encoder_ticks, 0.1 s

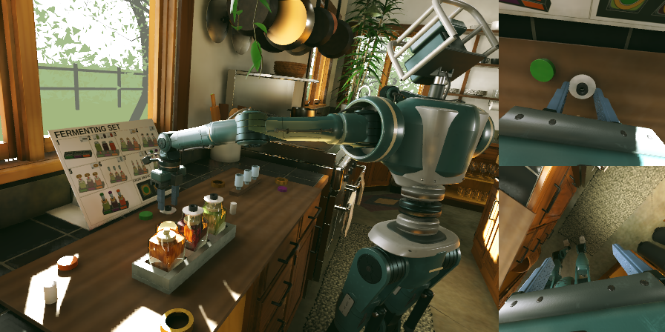R joints 104 55 -86 122 -75 98 -111, 364 -202 254, 0 0 -100, 0 -100 0, 110. L joints 76 78 -98 51 -79 71 4, 375 681 42, 0 0 -100, 53 -85 0, 46. Torso joints 500. Base. Camera -576 888 476, 85 -44 -28, -43 -90 11
3230,2672,1067,3438,1194,3167,783,110,2912,2932,934,2629,1154,2859,2091,46,500,0,0,2048

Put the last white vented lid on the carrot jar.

3230,2672,1067,3438,1194,3167,782,110,2901,2926,933,2622,1161,2849,2087,11,500,0,0,2048
